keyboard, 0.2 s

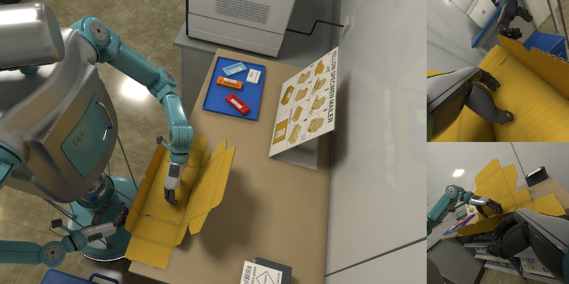R -257 958 346, 20 28 94, 98 0 -20, 27, tips 15 26 124, 22 68 126, 4 68 126. L -64 975 415, 11 99 -4, 23 1 97, 66, tips 15 -6 125, 21 -87 125, 4 -87 125. Base. Camera 1843, 6 84 54, 100 -7 0

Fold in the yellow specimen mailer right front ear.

R> a3 s32 q1 z27 thumb 0 -8 0 index 0 8 0 middle 0 8 0 L> x15 thumb 0 0 -1
